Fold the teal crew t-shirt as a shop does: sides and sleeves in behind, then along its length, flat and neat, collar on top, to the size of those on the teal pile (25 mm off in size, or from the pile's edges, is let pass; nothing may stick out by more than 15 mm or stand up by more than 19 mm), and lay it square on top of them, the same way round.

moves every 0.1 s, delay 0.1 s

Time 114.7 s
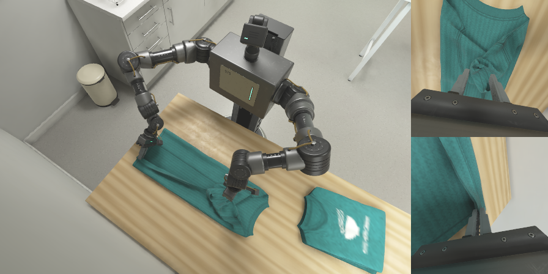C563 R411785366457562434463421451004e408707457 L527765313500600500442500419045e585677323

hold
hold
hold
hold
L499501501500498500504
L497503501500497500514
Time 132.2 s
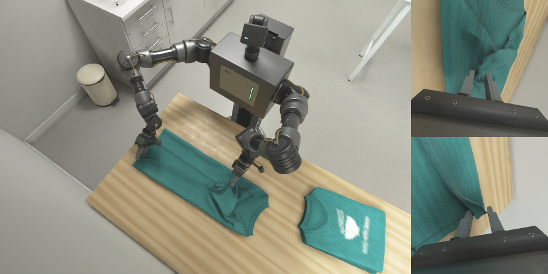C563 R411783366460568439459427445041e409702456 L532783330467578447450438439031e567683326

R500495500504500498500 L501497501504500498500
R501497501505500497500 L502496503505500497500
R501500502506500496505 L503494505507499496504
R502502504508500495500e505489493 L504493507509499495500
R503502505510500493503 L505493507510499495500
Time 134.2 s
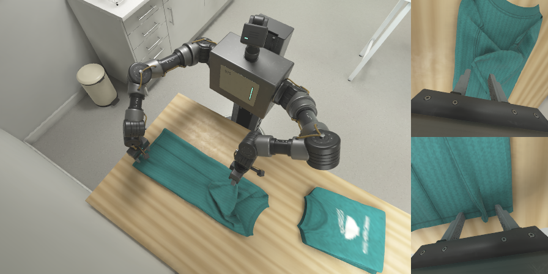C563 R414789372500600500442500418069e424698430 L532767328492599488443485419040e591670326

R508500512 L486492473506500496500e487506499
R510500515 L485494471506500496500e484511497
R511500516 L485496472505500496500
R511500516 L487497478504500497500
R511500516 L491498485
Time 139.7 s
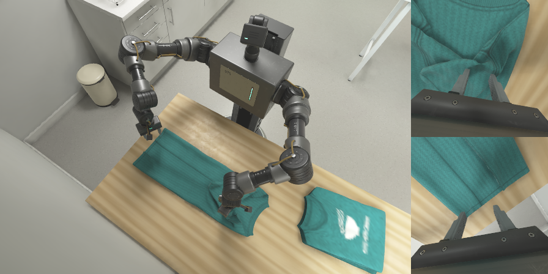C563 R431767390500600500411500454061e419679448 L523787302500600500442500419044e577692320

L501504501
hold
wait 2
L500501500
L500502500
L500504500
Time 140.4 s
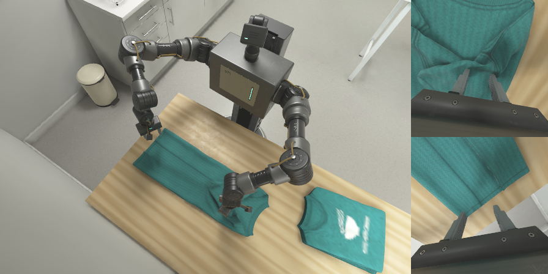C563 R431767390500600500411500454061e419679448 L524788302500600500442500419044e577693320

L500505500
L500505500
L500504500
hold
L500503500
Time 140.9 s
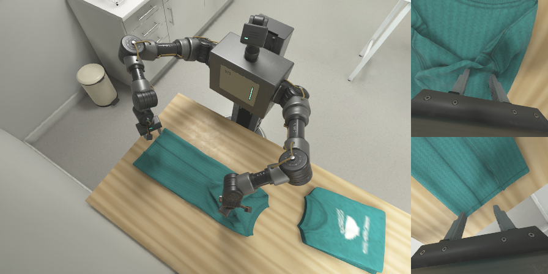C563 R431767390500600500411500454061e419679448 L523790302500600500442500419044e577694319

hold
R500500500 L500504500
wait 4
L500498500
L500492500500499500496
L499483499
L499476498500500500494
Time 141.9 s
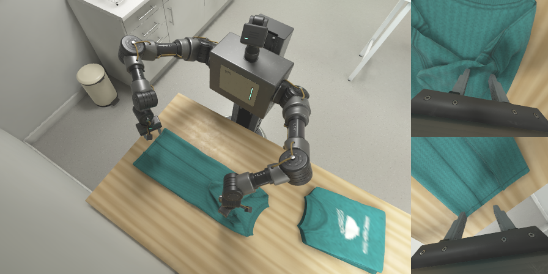C563 R431767390500600500411500454061e419679448 L523787302500600500442500418040e577692320

L497474497499500500500
L497476497
L495480495
L495483494
L495488495
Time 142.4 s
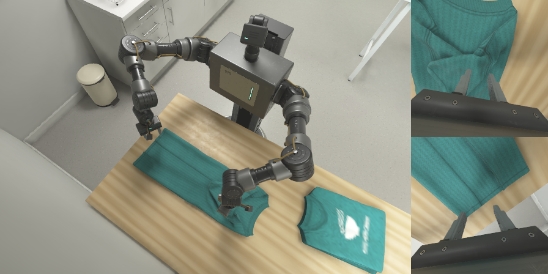C563 R431767390500600500411500454061e419679448 L522777301500600500442500418037e577687321

L496492496500500500497
L498496498
hold
hold
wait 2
L501496505
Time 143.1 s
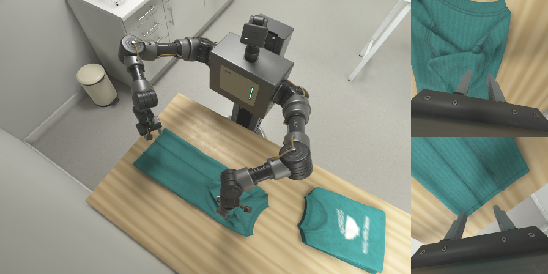C563 R431767390500600500411500454061e419679448 L521774299500600500442500418034e575686322

L502492510500500500503
L503488516
L504486520500500500505
L504485522e509486503
L504484521
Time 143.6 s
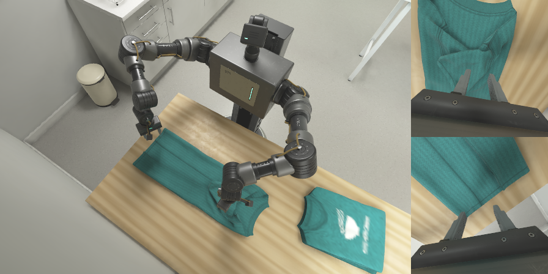C563 R431767390500600500411500454061e419679448 L522769307500600499442499418039e579681323

L504487519
L503490515
L502495508
hold
hold
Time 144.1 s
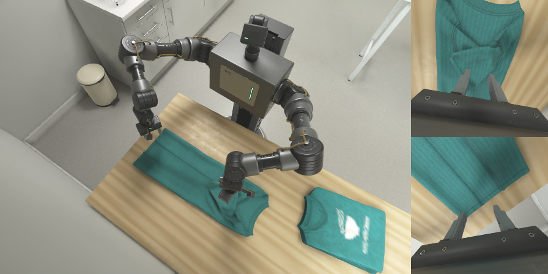C563 R431767390500600500411500454061e419679448 L523765312500600499442500418039e582678324

R507500494500499500500 L501500501500500500504
R515501487500498500506 L502502501500500500511
R527502477500495500500 L505504501
R535503469500493500507 L507507500501499500514
R542505462500491500500 L508509500
R544507460500491500506 L508511500500500500509
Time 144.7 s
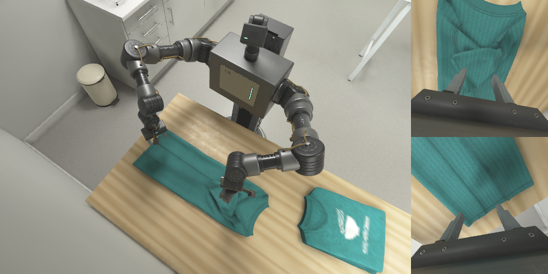C563 R439767383500600500414500449073e424679439 L525766313500600500443500418059e583679323

R543510462500490500500 L508513500
R540511465500490500506 L508514500500500500510
R535513469500489500500 L507516500500499500500
R531515472499489500507 L505517501500499500509
R526517476499489500500 L504519501
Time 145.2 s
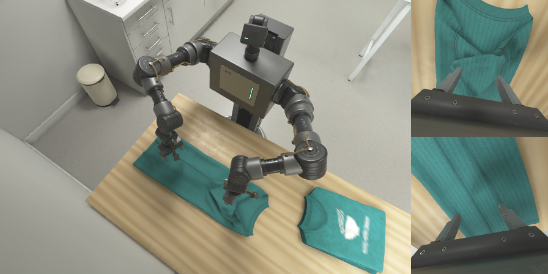C563 R459772365500600501423500436085e440683420 L529772313500600500443500418078e586683321

R522519480499490500506 L504520501500500500509
R518520484500490500500 L504522500
R514522488500490500505 L503523500500500500507e498511497
R510522491500491500500 L501522500500499500500
R506520495499492500500 L501520501
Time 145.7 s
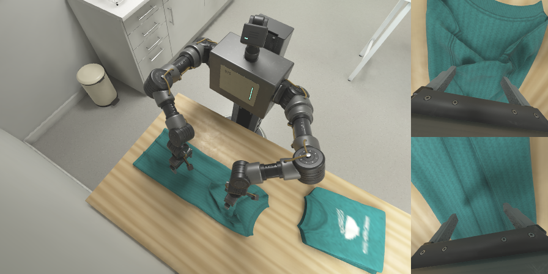C563 R470783355500600500437500422103e451691409 L531784313500600500443500418103e586689319

R503515498499494500500 L500515501
R501510499500496499500 L501511500
R500506500500498500500 L500505500
R499502500500499500500 L500502500500500500503
hold
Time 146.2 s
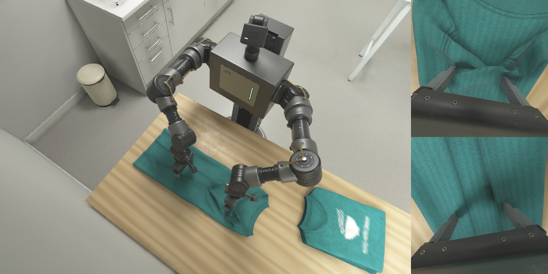C563 R471789354500600500443500418103e452694408 L531789313500600500444500417103e585693318

hold
hold
L500500500500500500497
hold
hold
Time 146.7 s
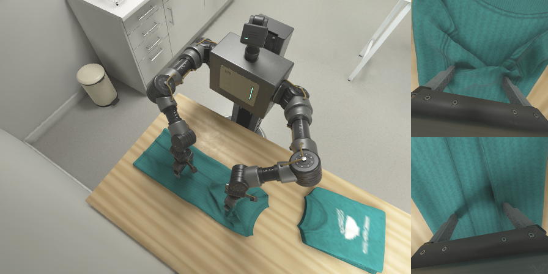C563 R471788354500600500444500417103e452694408 L531789313500600500444500417103e585693318

hold
L500501500
R500501500
R500502500
R500503500 L500501501500500500503
L500502501
R501502500
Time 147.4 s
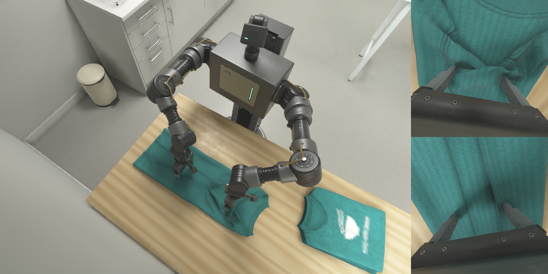C563 R471789354500600500444500417103e452695408 L531790313500600500444500417103e585693318

R501502500 L500501500500500500497
R500503500
R500503501 L500502500
R500503502500501500500 L499502499500501500500
R501502503500502500500 L498502498500503499500
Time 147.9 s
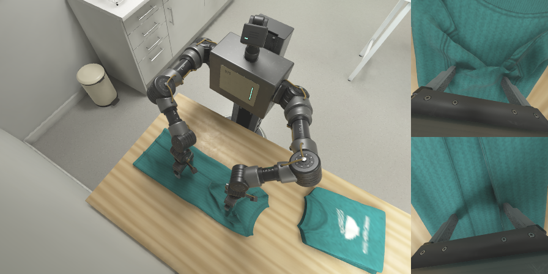C563 R471790354500600500444500417103e452696407 L531790313500600500444500417103e585693318

R501502505500504500500 L496501497500504499500
R502503507500505500500 L494502496499505498500
R502502509500507500500 L492502495499507498503
R504502510500508500500 L490502494499508498500
R504502512500510500500 L488502493499510498500
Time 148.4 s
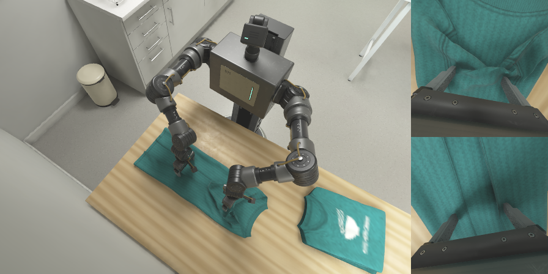C563 R472791356500600500438500421103e450696409 L529790311502600498438500421103e582693319

R505502513501511500500 L486502492498511497500
R506502514501512500503 L485502492497512497500
R507502514500512500500 L484502492497512497500
R507502514500512500500 L484503493497513498500
R507502513500512499497 L483503493497513498500
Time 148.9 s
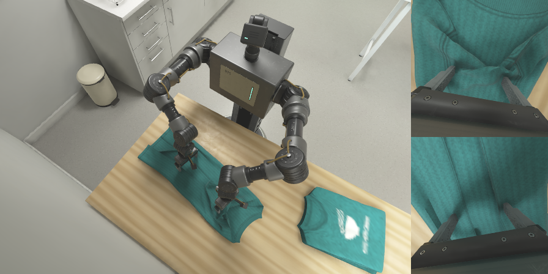C563 R474791363500600499424499435106e445696411 L521790308505600494424500435106e571692322

R508502513501512499500 L483502494497512498500
R507502511501512500500 L484503495498511498500
R507502510501510500500 L485503495498510498500
R507502508500508500500 L487503496498509498500
R506502506500507500500 L489503497498507499500
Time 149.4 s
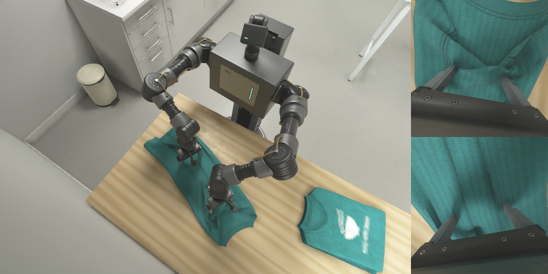C563 R478791368500600500414500449103e443697412 L515790305506599490414500448105e564692324

R505502505500506500500 L491502498498506499500
R503503504501504500503 L494502499
R502502503501502500503 L496503499499503499500
R501502501501501500503 L498503499
L499503499500501500500
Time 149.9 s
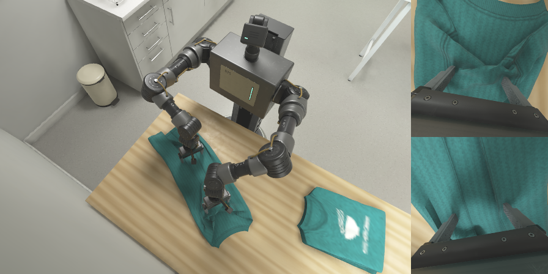C563 R480791370500600500410500457106e443698412 L511790305507599486410500456105e559692326

R500503500500500500497
hold
hold
L499503500
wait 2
R499502500500500500503
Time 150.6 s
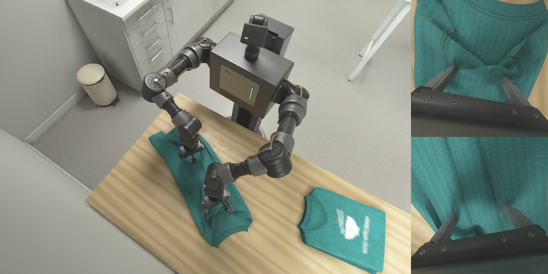C563 R480791370500600500410500457103e443698413 L511790305506599486410500456106e560692326

hold
R499498500
R499492500
R499482501501499500497
R498473503e500475507
R495468507500498500500e499465512
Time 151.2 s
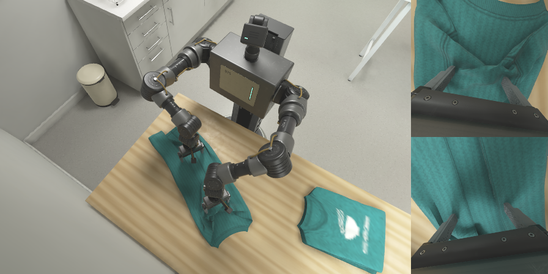C563 R479788370500600500410500457105e443696413 L511790305507599486410500456106e560692326

R492468511500498500500e495466516
R489470515
R487473519501498500500
R483477523
R481480527500498500503
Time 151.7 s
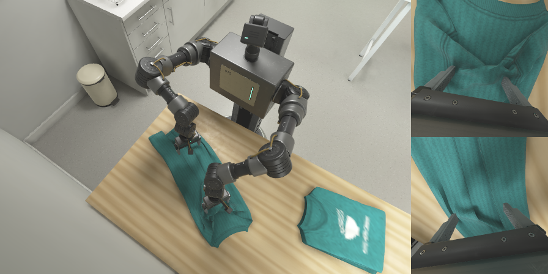C563 R475772377500600500411500453103e438680423 L511790305506599486410500456106e560692326

R478484531500498499500
R476488535
R475492537501498500500
R475495537
R479497531e482494531
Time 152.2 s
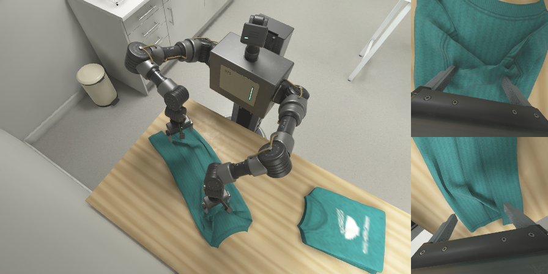C563 R464765394500600500413500451106e425676440 L511790305507599486410500456106e560692326

R484499523501499500500
R491500512
R496501504
hold
hold
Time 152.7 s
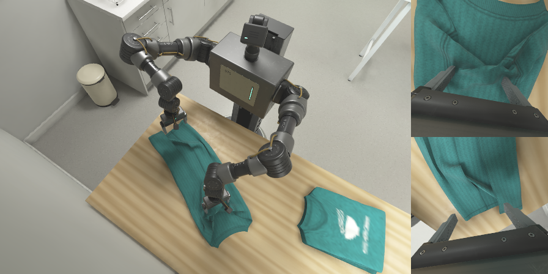C563 R459765402500600500414500450106e422675446 L511790305506599486410500456106e560692326

hold
hold
R500503503500499500496
R500506506500497500487
R501511511500495500500
R501515514500493500482
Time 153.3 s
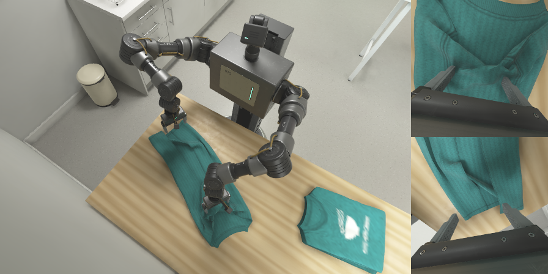C563 R459766403500600500415500448094e421676447 L511790305506599486410500456106e560692326

R501519516500492500500
R501521516500491499490
R501523514500490499500
R500523512500490500490
R500524510500491500500
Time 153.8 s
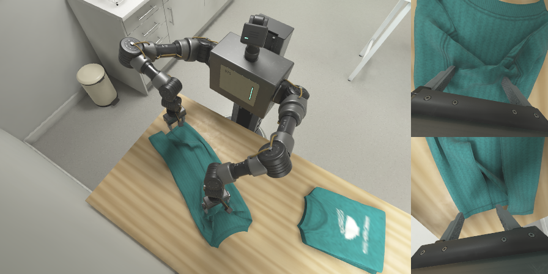C563 R460777411500600500425500434062e417684448 L511790305506599486410500456106e560692326

R500524507500491500491
R500524505500491500500
R500524504500492500497
R501519502500494500500
R500513500500496500500
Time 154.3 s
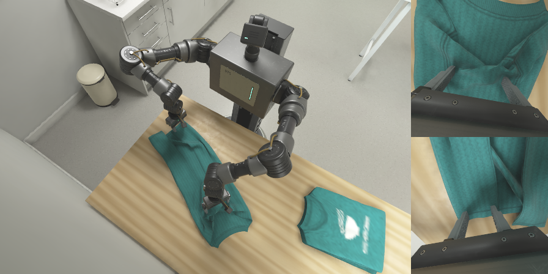C563 R460787414500600500433500425050e415691446 L511790305506599486410500456106e560692326

R500507499500497500500
R500503500
hold
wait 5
R500502499
hold
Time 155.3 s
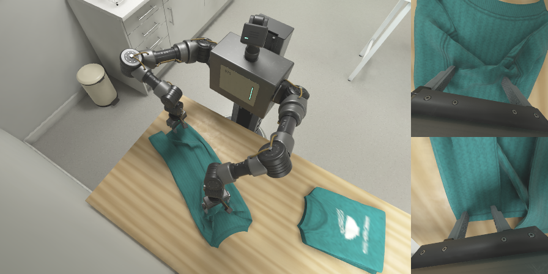C563 R460790414500600500436500423050e415694445 L511790305506599486410500456106e560692326

R500503500
hold
R500502500
R500502501500501500500
R502502502500502500500
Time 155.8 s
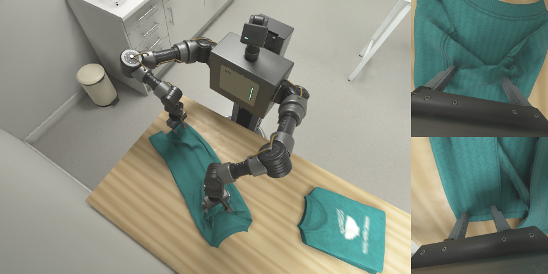C563 R460790414500600500436500423050e415695445 L511790305506599486410500456106e560692326

R504501504500503500500
R505501505500504500500
R506502506500505500500
R508502507500506500500
R509502508501507500500
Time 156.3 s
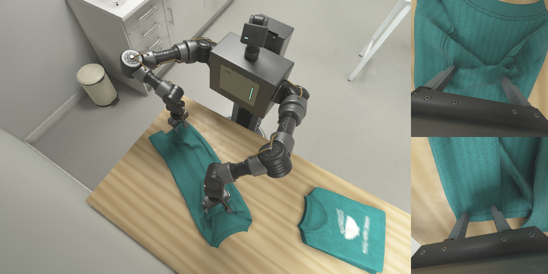C563 R463790417500600500430500428050e415695444 L511790305506599486410500456106e560692326

R509501508501507500500
R509501508500507500500
R509502508500507500500
R509502509500507500500
R509501508500507500500
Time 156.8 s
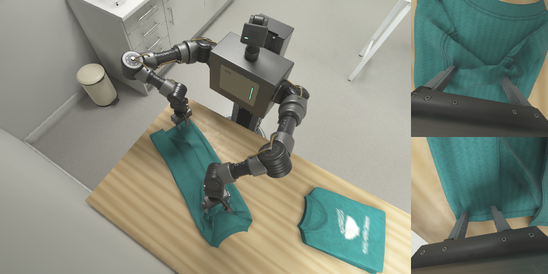C563 R467791421500600500423500437050e417695442 L511790305506599486410500456106e560692326

R509501508500507500500
R509502508500507500500
R509502508500507499500
R515500505500505498500
R516500503500504499500
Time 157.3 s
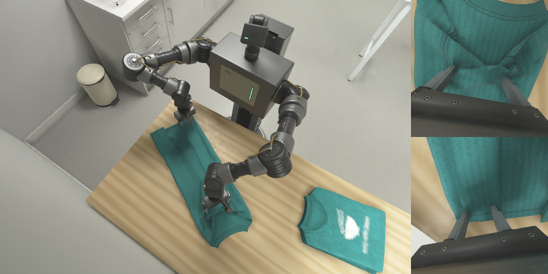C563 R472790424501600500416500446050e419695439 L511790305506599486410500456106e560692326

R506503507501505500500
R498503507502505501500
hold
hold
hold
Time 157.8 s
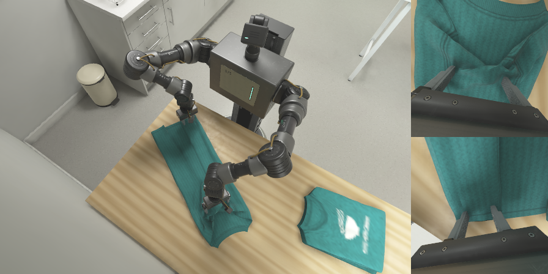C563 R473791426500600501413501450050e423688436 L511790305506599486410500456106e560692326

Re511483495
Re522468490
R500502500503501502500e539458480 L499502500498500498500
R501502501508503505500e554459470 L499502500494500496500
R503501502512504507500 L497502500491501495500
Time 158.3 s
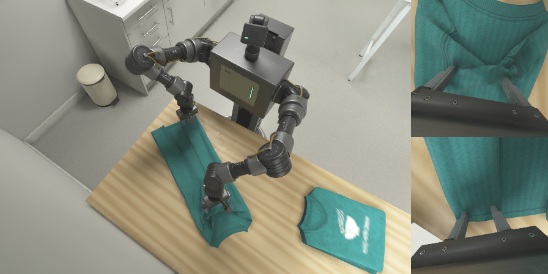C563 R473791426497600505413500451050e436673429 L511790305508598483410500456105e558692327

R504501503514505507500 L496502500490502495500
R507501504514505506500 L496503500490503495500
R508502505513505506500 L494503501491503495500
R510502506512505506500 L493503501492504496500
R512502506511505505500 L493504501493505496500
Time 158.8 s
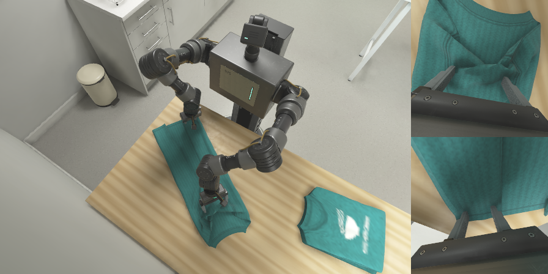C563 R476790428488596526409500459050e452671418 L509789305514594468408500460106e550692332

R514502507510506504500 L492504501494505497500
R515502507508506503500 L491505501495506497500
R515502507506506502500 L490505501497506498500
R516502506504506501500 L490505502498506499500
R516503505502506500500 L490505502499506499500
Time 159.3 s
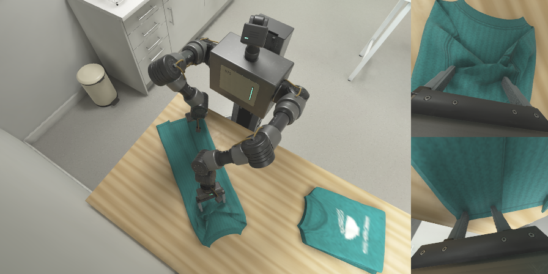C563 R482790431486591538406499467050e459673413 L506789305514590459406500467105e545692335

R516503504501506499500 L490505502500506499500
R516502504500505499500 L490505501501506500500
R516502504500505499500 L490505501501506500500
R516502504500505500500 L490505502501506500500
R516502503500506500500 L490505502501506500500
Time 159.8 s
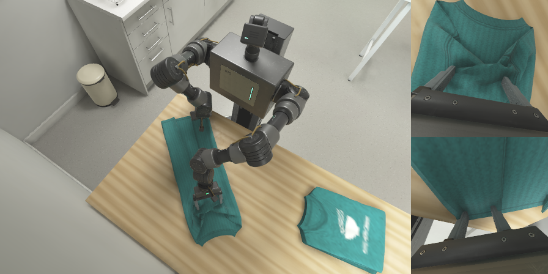C563 R490790433490591540403499476050e462674411 L501789306510590457403500476106e543692336

R515502502500506499500 L490505502501506500500
R515502502500506499500 L490505501501506499500
R516503501500505499500 L489505501501506499500
R516502501500505500500 L489504502501506500500
R516502500500506500500 L490505502500506500500
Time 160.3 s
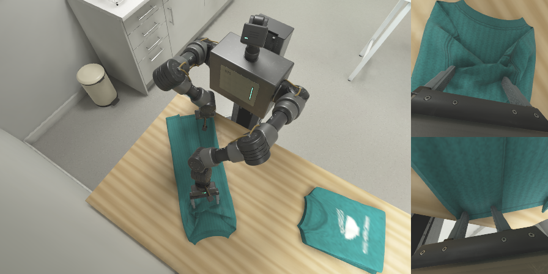C563 R497790434493591541401500484050e463675409 L497789307507590457401500484105e542692337

R516502500500506499500 L490505501500506500500
R516502500500506499500 L490504501501506499500
R516503499500505499500 L489504501501506499500
R516502498500505500500 L490504501501507500500
R516502497500505500500 L490504501500506500500
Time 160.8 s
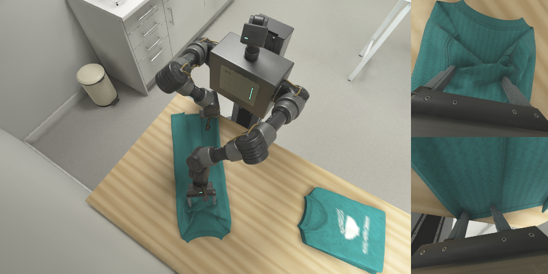C563 R504790434497591541400500493050e466677408 L493789307503590456400500493105e541692338

R515503498500506500500 L491504501501506500500
R514503498500505499500 L491504501501505499500
R513503498500505499500 L492504501501505500500
R512502497500504499500 L492504501500505500500
R510503497500504500500 L494504501500504500500
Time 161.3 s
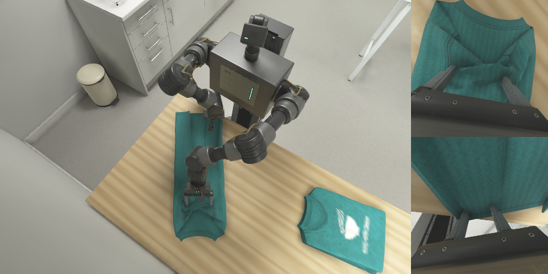C563 R511790433501591541400500502050e468679406 L489789308499590456400500502106e540692339

R508503497 L494503501500503499500
R506502498500502499500
R505503498 L496504500501502500500
hold
R502502499500501500500
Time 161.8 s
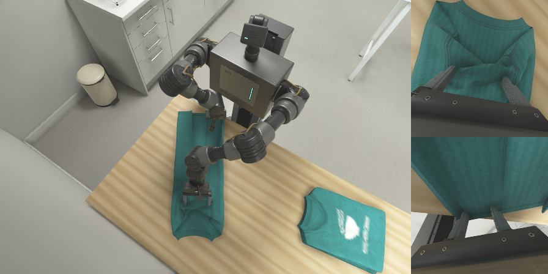C563 R513790433502591542400500505050e469679406 L487789308497590456400500505105e539692340

hold
hold
R501503499
R502502499 L499503500500501499500
R503502498500501499500 L498503500500502499500
R505502498500502499500 L496503500500503499500
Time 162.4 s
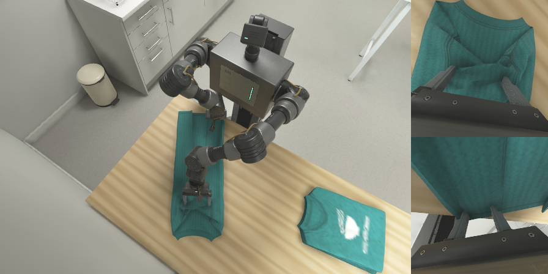C563 R514790432502591542400500506050e469679405 L487789308497590456400500506105e539692340

R507502497500502499500 L495504500500503500500
R509502496500503499500 L494503501500504500500
R511503495500504500500 L493503501500504499500
R513503495500505500500 L491503501500505499500
R515503494500505499500 L490503501501506499500
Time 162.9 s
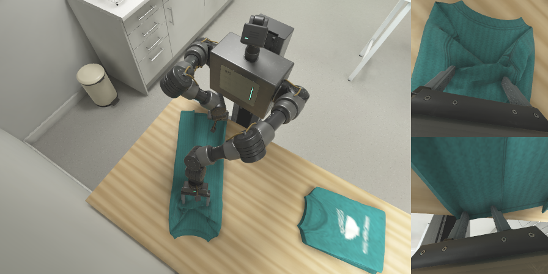C563 R517790431504591542401500511050e470680405 L485789308495590456401500511105e539693340

R516503493500506499500 L490503500501506500500
R517503491500506499500 L489503500501506500500
R516503491500506500500 L489503500500507500500
R516504490499507500500 L489503501500507499500
R516504490499507500500 L488503501500507499500
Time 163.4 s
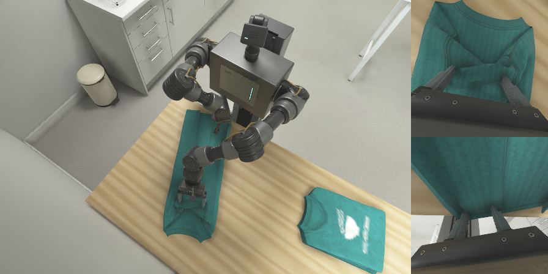C563 R524790428508590542402500520050e472682403 L480789308491590457402500521105e537693341

R516504489499507499500 L488503501500506500500
R516504488500506499500 L488503500500507500500
R515504487500506499500 L489502500500507500500
R515504486500506500500 L489502500500507499500
R515504486499507500500 L489502500500506500500
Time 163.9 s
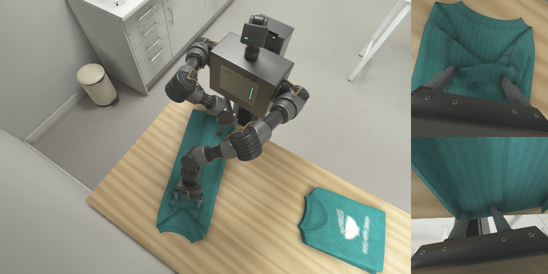C563 R532790422513590541405500531050e474685402 L474789309486590458405501532105e535694342

R515504486499507500500 L488502500501506500500
R514504486499507499500 L488502500501507500500
R514505484500506499500 L488502500500507499500
R513505484500506499500 L488502500500507500500
R513505483499507500500 L488501500500506500500
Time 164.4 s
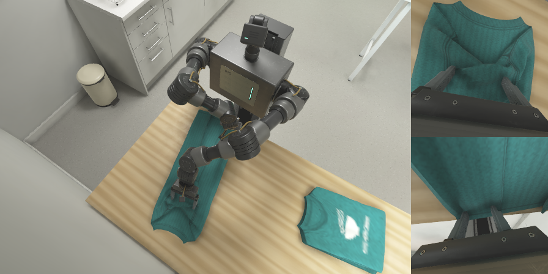C563 R538790415518590539409500541050e476687400 L468789309482590460409500542105e534695344

R512505483499507500500 L489501499500506500500
R513505482499507500500 L488501499500506500500
R512505482499506500500 L489501499500506500500
R511505483499506500500 L490501499500506500497
R509505484499505500500 L491501499500505500500
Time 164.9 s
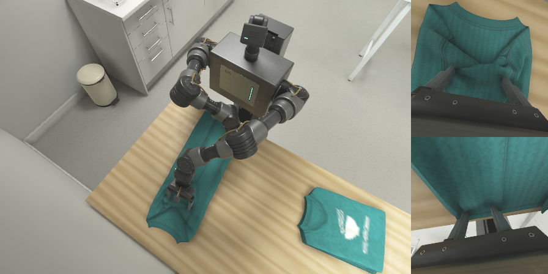C563 R543790408521591537413500550050e479689399 L463789309478590462414501551106e532697345

R507505487500505500500 L492501499500504500500
R506505489500504500500 L494501499500503500500
R505505491 L496501499500503500500
R504504492499502500500 L497501499
L498502499
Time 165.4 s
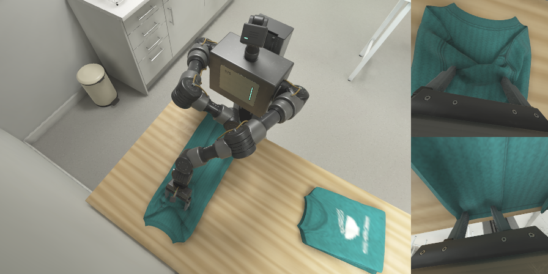C563 R546790403523590536416500554050e480690399 L461789309477590463417501555103e531698346

L499502499500501500503
hold
hold
hold
hold
